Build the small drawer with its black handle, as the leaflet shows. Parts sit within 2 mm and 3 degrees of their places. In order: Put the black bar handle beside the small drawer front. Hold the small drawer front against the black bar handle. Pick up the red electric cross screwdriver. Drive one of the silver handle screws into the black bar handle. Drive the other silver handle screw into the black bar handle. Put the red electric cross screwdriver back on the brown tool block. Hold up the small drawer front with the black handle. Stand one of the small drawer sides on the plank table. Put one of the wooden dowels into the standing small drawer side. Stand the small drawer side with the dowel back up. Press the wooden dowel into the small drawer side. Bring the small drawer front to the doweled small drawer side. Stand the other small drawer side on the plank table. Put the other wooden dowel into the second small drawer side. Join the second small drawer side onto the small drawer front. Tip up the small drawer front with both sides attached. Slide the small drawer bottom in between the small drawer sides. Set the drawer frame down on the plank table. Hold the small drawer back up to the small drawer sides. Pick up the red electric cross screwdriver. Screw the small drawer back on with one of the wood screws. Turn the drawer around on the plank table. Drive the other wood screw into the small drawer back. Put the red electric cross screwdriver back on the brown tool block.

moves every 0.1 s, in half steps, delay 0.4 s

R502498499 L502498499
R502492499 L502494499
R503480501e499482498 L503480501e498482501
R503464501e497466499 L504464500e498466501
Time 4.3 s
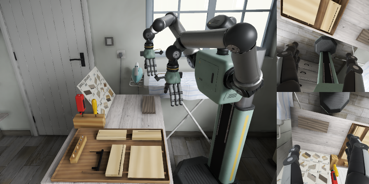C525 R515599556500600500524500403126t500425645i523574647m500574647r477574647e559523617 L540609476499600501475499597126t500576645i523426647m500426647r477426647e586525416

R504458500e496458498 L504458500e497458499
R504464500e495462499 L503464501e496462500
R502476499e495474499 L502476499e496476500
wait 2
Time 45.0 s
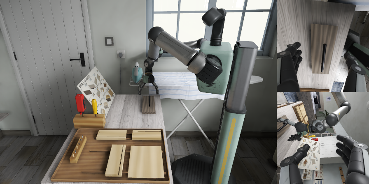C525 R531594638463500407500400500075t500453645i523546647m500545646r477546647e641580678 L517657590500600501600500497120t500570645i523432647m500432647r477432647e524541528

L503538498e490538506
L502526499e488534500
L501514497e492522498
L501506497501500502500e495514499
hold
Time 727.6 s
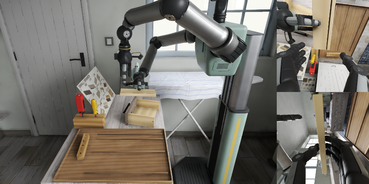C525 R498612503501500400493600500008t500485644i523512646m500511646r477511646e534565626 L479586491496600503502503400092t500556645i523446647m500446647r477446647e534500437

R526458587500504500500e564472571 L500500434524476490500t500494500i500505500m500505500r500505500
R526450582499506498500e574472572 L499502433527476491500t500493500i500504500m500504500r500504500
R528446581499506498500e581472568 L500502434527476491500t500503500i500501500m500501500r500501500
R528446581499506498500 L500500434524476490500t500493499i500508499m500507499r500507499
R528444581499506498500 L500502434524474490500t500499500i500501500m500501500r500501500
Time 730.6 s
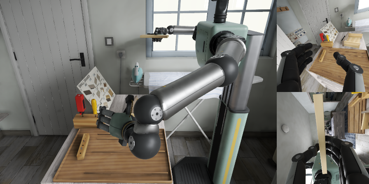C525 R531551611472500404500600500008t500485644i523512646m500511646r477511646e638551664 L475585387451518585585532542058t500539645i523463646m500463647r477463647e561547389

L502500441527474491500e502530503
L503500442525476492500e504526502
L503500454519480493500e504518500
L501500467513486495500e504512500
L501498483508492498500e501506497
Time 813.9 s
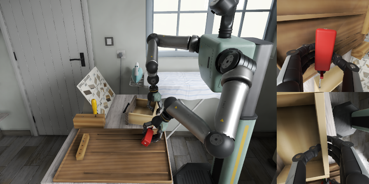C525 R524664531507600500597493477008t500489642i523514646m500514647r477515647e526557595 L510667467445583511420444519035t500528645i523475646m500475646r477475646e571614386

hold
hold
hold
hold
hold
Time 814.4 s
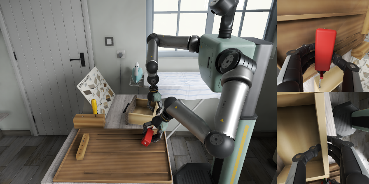C525 R524664531507600500597493477008t500489642i523514646m500514647r477515647e526557594 L510667467445583511420444519035t500528645i523475646m500475646r477475646e571614386

hold
hold
hold
hold
hold
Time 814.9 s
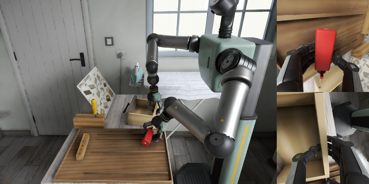C525 R524664531507600500597493477008t500489642i523514646m500514647r477515647e526557594 L510667467445583511420444519035t500528645i523475646m500475646r477475646e571614386

hold
hold
hold
hold
hold
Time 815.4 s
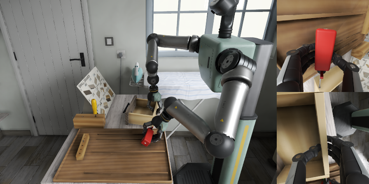C525 R524664531507600500597493477008t500489642i523514646m500514647r477515647e526557594 L510667467445583511420444519035t500528645i523475646m500475646r477474646e571614386

hold
hold
hold
hold
hold
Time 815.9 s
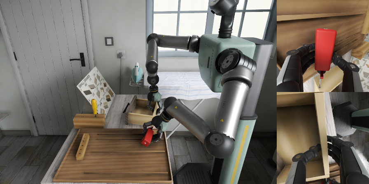C525 R524664531507600500597493477008t500489642i523514646m500514647r477515647e526557594 L510667467445583511420444519035t500528645i523475646m500475646r477474646e571614386

hold
L508494521
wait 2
L506496522
hold
L509494523
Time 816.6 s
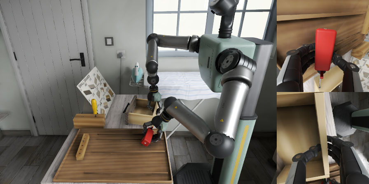C525 R524664531507600500597493477008t500489642i523514646m500514647r477515647e526557594 L510667467445582511420444519035t500528645i523475646m500475646r477475646e571615386

hold
hold
hold
hold
hold
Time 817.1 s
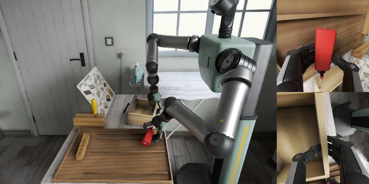C525 R524664531507600500597493477008t500489642i523514646m500514647r477515647e526557595 L510667467445583511420444519035t500528645i523475646m500475646r477475646e571615387

hold
hold
hold
L506494522
hold
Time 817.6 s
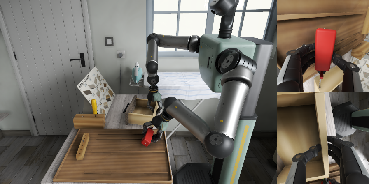C525 R524664531507600500597493477008t500489642i523514646m500514647r477515647e526557595 L510667467445583511420444519035t500528645i523475646m500475646r477475646e571615387

hold
R492512491
R489512490
L507494524
hold
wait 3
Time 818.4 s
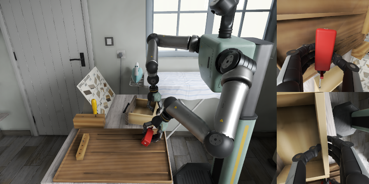C525 R524664531507600500597493477008t500489642i523514646m500515647r477515647e526557594 L510667467445583511420444519035t500528645i523475646m500475646r477475646e570615387

hold
L508494525
hold
hold
hold
R493510492 L507492519
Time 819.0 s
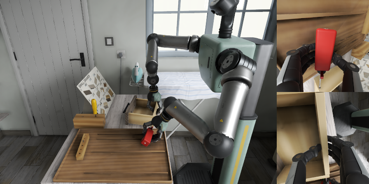C525 R524664531507600500597493477008t500489642i523514646m500515647r477515647e526557595 L509667467445583511420444519035t500528645i523475646m500475646r477475646e570615387

R494508494 L507494515
R497506495 L506494510
R499502498 L504494507
R500500500 L504494502
R501498502 L503496498
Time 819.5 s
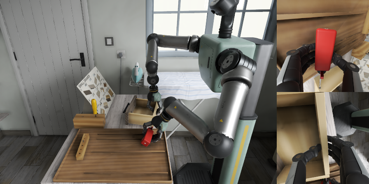C525 R524664531507600500597493477008t500489642i523514646m500515647r477515647e526557595 L509667467445583511420444519035t500528645i523475646m500475646r477475646e571615386

L502496492
L500496484
L498496480
L498496480
hold
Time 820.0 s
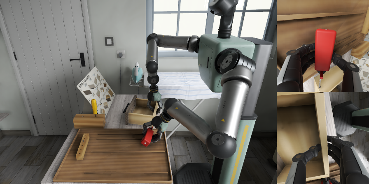C525 R524664531506600499597494476008t500489643i523514646m500514647r477515647e526557596 L509667467444582513420443519035t500528645i523475646m500475646r477475646e573613383

hold
L501498502
hold
R503500501t500523487i500485494m500483493r500483493
Rt500508496i500495498m500494498r500494498
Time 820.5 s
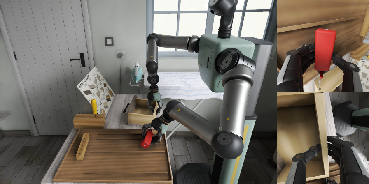C525 R524664531506600499597494476008t500489643i523514646m500514647r477515647e526557596 L509667463444582513420443519035t500528645i523475646m500475646r477474646e575610380

Rt500499500i500501500m500501500r500501500
hold
Ri500501500m500501500r500501500
Rt500499500
Rt500498500i500503500m500502500r500502500
Rt500492500i500507499m500508499r500507499
Rt500485501i500510500m500510499r500509499
Ri500509500m500510499r500509499
Rt500491501m500506500r500506500
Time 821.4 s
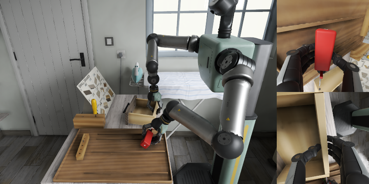C525 R524664531506600499597494476013t500486643i523517647m500517647r477517647e526557595 L508667463444582513420443519035t500528645i523475646m500475646r477474646e575610380

hold
Rt500498501
hold
hold
R501486502 L499482487
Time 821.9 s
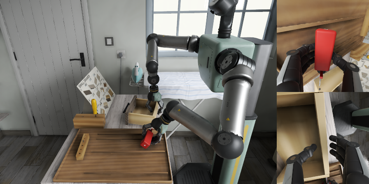C525 R524664531506600499597494476037t500473644i523527647m500528646r477527646e526557595 L508667463444582513420443519035t500528645i523475646m500475646r477474646e575610380

R501470502 L493468474503498501500
R503452501 L485460467505492501500
R503438501t500498500i500502500m500502500r500502500e508458505 L484460470510484501500
R501432502500502500500t500494500i500506500m500505500r500505500e510452508 L480468482517478501500
R498432504500506500500t500491500i500509500m500508500r500508500e512458512 L479478496523474503500
R496446505500514500500t500489500i500511500m500510500r500510500e511468510 L479482501521470504500
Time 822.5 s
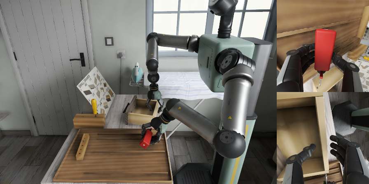C525 R524658531506600499597494476040t500471645i523528647m500528647r477528646e527553597 L506662458443581513420442516035t500528645i523475646m500475646r477474646e576605377

R490460503502522499500t500488500i500511500m500511500r500511500 L480484502521470504500
R487480505502528499500i500508500r500509500 L479484503523470503500
R484494505503534501500m500505500 L479484501523470503500
R483500506503536501500 L479482501523472503500
R485500507503536501500r500501500e501492497 L480484502523472503500
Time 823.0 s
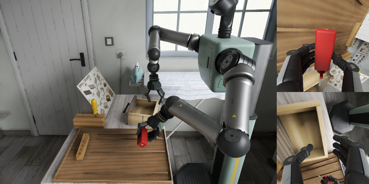C525 R523643531506600499594494466061t500460645i523539647m500539647r477539647e530543599 L500656456438577514422440484035t500528645i523475646m500475646r477474646e577604376

R486500508503536501500e503480493 L480484502524472502500e498504504
R485500507501536502500e501488495 L482482501525472503500r500521493e501500502
R485502507501536502500 L481482500525474503500
R484502508503536501500 L480484502527474502500
R484500508503536501500 L479484503525474503500
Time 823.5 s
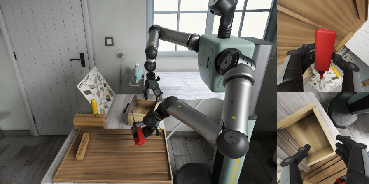C525 R518642533505600499578496437071t500455645i523544647m500543647r477544647e530541599 L494652456433573513432446451035t500528645i523475646m500475646r477474646e577606377

R485500507501536502500 L480484502525474503500
R485500507501536502500 L482484501525474503500
R485500507501536502500 L480482502527474502500
R484500505501536502500 L480482502527476502500
R484500505503536501500 L480484502527476502500
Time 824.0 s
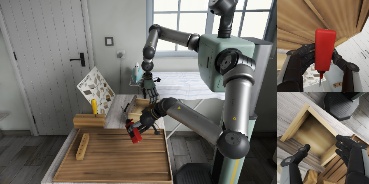C525 R513643534504600499551497414071t500455645i523544647m500543647r477544647e530542599 L487648456428568513449461423035t500528645i523475646m500475646r477474646e578607377

R485500507503536501500 L479484501528476504500
R485500507501536502500e499502498 L479482501528476504500
R485500507501534502500e500494496 L480482502530478503500
R484500508501534502500e499484491 L480482502530478503500
R485500507501536502500e499486491 L480484502527478502500
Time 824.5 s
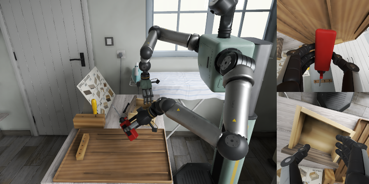C525 R509643535503600500522499402071t500455645i523544647m500543647r477544647e530544600 L482645456424564513468481407035t500528645i523475646m500475646r477474646e579610379

R484500505501536502500 L480482502527478502500
R485500507500536500500 L480484502530478503500
R485500507500536500500 L480484502531478505500
R485500507501536502500 L480484502530480503500
R484500505501536502500 L480482502532480502500
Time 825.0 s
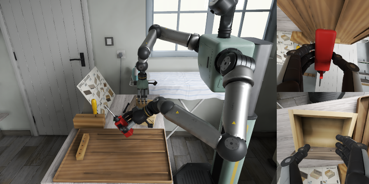C525 R503644537502600500484500401071t500455645i523544647m500543647r477544647e530542598 L475640456419558513491510401035t500528645i523475646m500475646r477474646e580615383

R485500507499536503500 L479482501533480504500
R485500507499536503500 L480484502531482505500
R484500508501536502500 L480482502530480503500
R485500507501532502500e497502495 L483484503529482501500
R493500504500520500500 L491490501518490503500
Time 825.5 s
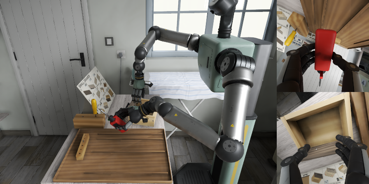C525 R498644538501600500451500413071t500455645i523544647m500543647r477544647e529545599 L468637456415552513510540409035t500528645i523475646m500475646r477474646e581621387

L500494500505496501500
hold
R503498501
hold
hold
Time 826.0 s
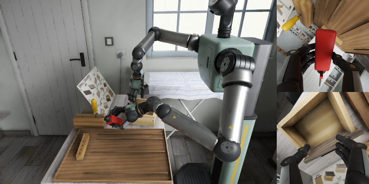C525 R495644539500600500432500426071t500455645i523544647m500543647r477544647e529546599 L464634456413548512520557420035t500528645i523475646m500475646r477474646e582624391

hold
L503494501
hold
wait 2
R495500503501516502500e498496492 L494492501514492501500
R487500505501532502500e498488489 L482486501528486504500
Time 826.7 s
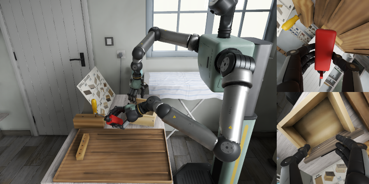C525 R495644539500600500433500426071t500455645i523544647m500543647r477544647e529546599 L464634456413548512520557420035t500528645i523475646m500475646r477474646e581624391

R484500505499536503500e499494494 L480484502533484504500
R484500505499536503500e497502495 L480484502534484503500
R484500508500536500500 L480482502533484504500
R485500507500536500500 L480482502533484504500
R485500507499536503500 L479484501534484503500
R485500507499536503500 L480484502534486503500
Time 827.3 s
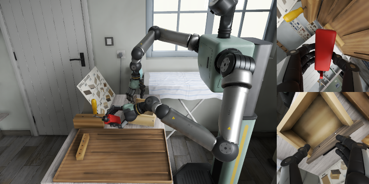C525 R492645540499600500418499443071t500455645i523544647m500543647r477544647e529545597 L460631456411543513526572436035t500528645i523475646m500475646r477474646e582629396

R485500507499536503500 L480482502533486504500
R485500507499536503500 L480482502533486504500
R484500508499536503500 L480482502534486503500
R484500505498536501500e496502489 L481482500534488503500
R484500505498536501500e495504487 L479484501535488504500
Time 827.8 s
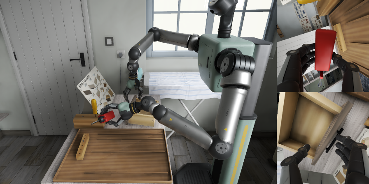C525 R487645541498600500403498475071t500455645i523544647m500543647r477544647e528547597 L454628456408537513531589467035t500528645i523475646m500475646r477474646e581634405

R487498505501534502500 L480484502535488504500
R490498503501528502500 L480482502534488503500
R493500504498520501500 L480482502535488504500
R497498502498510501500 L480482502535490504500
R501498502 L482484501534490503500
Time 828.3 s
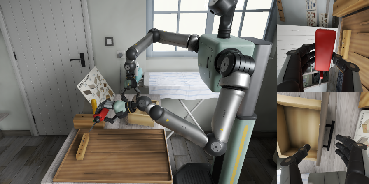C525 R482645543497600500400497510071t500455645i523544647m500543647r477544647e527549596 L447624457405530513531595502035t500528645i523475646m500475646r477474646e580639415

L481482500535490504500e486504532
R503498501 L479482501535492504500
L479482501535492504500
L479482501535492504500t500465484i500519494r500522492
L480484502535494504500
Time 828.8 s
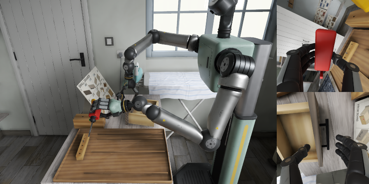C525 R480646543497600500403497522071t500455645i523544647m500543647r477544647e527550597 L441620457403523512526589537035t500528645i523475646m500475646r477474646e577641425

L479484501537494503500
L479482501537494503500
L481482500535492504500
L482482501535494504500
L480482502535496504500
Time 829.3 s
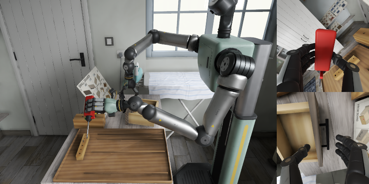C525 R480646544497600500402497522071t500455645i523544647m500543647r477544647e527550597 L435616457402515512519572567035t500528645i523475646m500475646r477475646e574642436

L479482501537496503500
L479484501537498503500
L481484500535498504500
L481482500535496504500
L479482501537496503500
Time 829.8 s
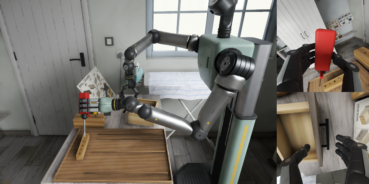C525 R480646544496600500402497522071t500455645i523544647m500543647r477544647e527550597 L428612457401508511513544589035t500528645i523475646m500475646r477475646e570641446

L481482500535498504500
L487486501528498504500
L491490501520498502500
L497490499510500501500
L500496500503500501500
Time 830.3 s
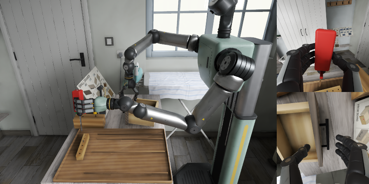C525 R480646544497600500402497522071t500455645i523544647m500543647r477544647e527550597 L422608457400501510510511599035t500528645i523475646m500475646r477475646e565638455

L502498499
hold
hold
L504496500
hold
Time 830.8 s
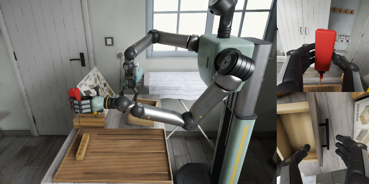C525 R480646544497600500402497522071t500455645i523544647m500543647r477544647e527550597 L419607457400498509509498600035t500528645i523475646m500475646r477475646e564637457

R503496498
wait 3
R502512499
R502528499
R500546500
R499556498501500502500
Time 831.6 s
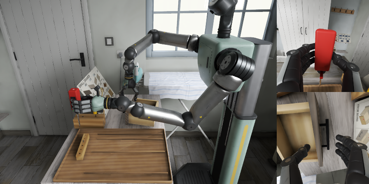C525 R480645543497600500402497522071t500455645i523544647m500543647r477544647e527550596 L420607457400498509509499600035t500528645i523475646m500475646r477475646e564637457

R499552498
R501546497
R502532499e496518489
R503518501500502500500e495506491
R502506499
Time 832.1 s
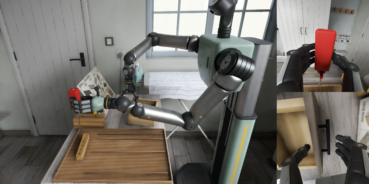C525 R479655543496600501403496522071t500455645i523544647m500543647r477544647e526556595 L420607457400498509509499600035t500528645i523475646m500475646r477475646e564637457

hold
hold
Rt500502500i500498500m500498500r500498500
Rt500505500i500495500m500495500r500495500
hold
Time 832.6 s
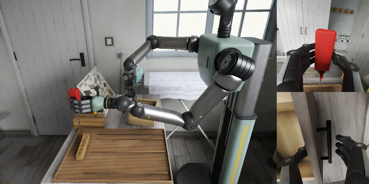C525 R479663543496600501403496523071t500455645i523544647m500543647r477544647e525560593 L420607457400498509509499600035t500528645i523475646m500475646r477475646e564637457

Rt500505500i500495500m500495500r500495500
R503498501t500505500i500495500m500495500r500495500
Rt500505500i500495500m500495500r500495500
Rt500505500i500495500m500495500r500495500
Rt500505500i500495500m500495500r500495500
Rt500499500i500495500m500495500r500495500
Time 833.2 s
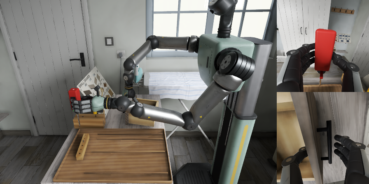C525 R479663543496600501403496523061t500460645i523538647m500538647r477539647e525560593 L420607457400498509509499600035t500528645i523475646m500475646r477475646e564637457

Rt500499500i500495500m500495500r500495500
Rt500505500i500498500m500498500r500499500
Rt500518497i500494499m500494499r500494499
Rt500531491i500487497m500487497r500487497
Rt500538485i500481495m500481495r500481495
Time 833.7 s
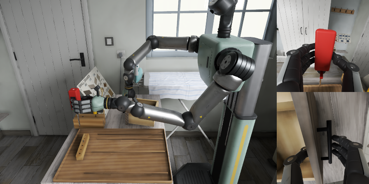C525 R479663543496600501403496523052t500463645i523532647m500532647r477532647e525560593 L420607457400498509509499600035t500528645i523475646m500475646r477475646e564637457

Rm500480494
Rt500537485i500479494m500478494r500478494
hold
Rt500537485
Ri500479494
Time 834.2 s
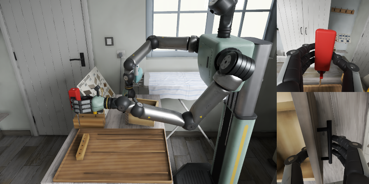C525 R479663543496600501403496523047t500466645i523531647m500531647r477531647e525560593 L420607457400498509509499600035t500528645i523475646m500475646r477475646e564637457

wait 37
R501492502499500498500
R499484503499500494500
R499468503498500492500r500479494
R502454499498498492500
R504450495498494492500r500480495
R505452490500488493500
R503468482499478494500
R500482477500470496500i500480495
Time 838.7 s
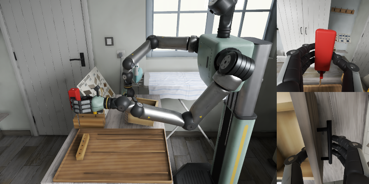C525 R478660544499600500403499523047t500466645i523530646m500531646r477531646e525557593 L419607457400498509509499600035t500528645i523475646m500475646r477475646e564637457

R499490475500466496500
R501492474500464496500
R503492475500464496500e492488463
R505492474501464497500
R508492474501464497500
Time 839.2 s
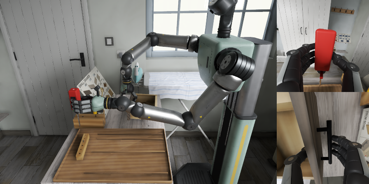C525 R478652539501600500400501503047t500466645i523530646m500531646r477531646e524553589 L420607457400498509509499600035t500528645i523475646m500475646r477475646e564637457

R513494476501464495500
R514494477501464495500
R513492476501464497500
R514492477501466497500
R517492478502464496500
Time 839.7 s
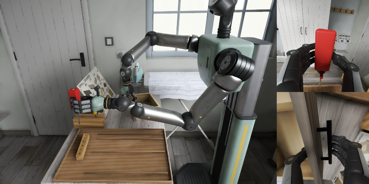C525 R478652532501600500405501469047t500466645i523530646m500531646r477531646e523551582 L420607457400498509509499600035t500528645i523475646m500475646r477475646e564637457

R521492480502464496500e497486467
R524494481502464496500
R525494480502464496500
R526494482502466496500
R526492485503466498500
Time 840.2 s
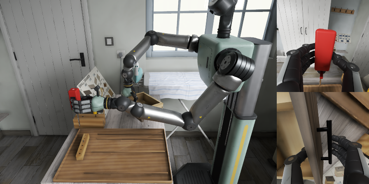C525 R482652525501600501421501438047t500466645i523530646m500531646r477531646e522548578 L420607457400498509509499600035t500528645i523475646m500475646r477475646e564637457

R527492486503464498500
R529492487503464498500
R532494490505466497500
R534494491505464497500e501484478
R534492491503464498500e502480480
